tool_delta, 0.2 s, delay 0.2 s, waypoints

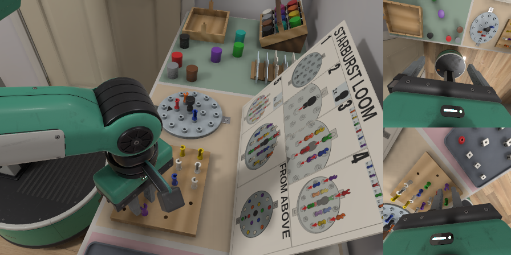R -68 440 231, 0 100 1, -66 0 -75, 22. L -45 183 738, 0 100 0, -22 0 -98, 110. Camera 1302, 3 73 68, 100 -4 0

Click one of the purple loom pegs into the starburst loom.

R499499500 L500499500500500500500
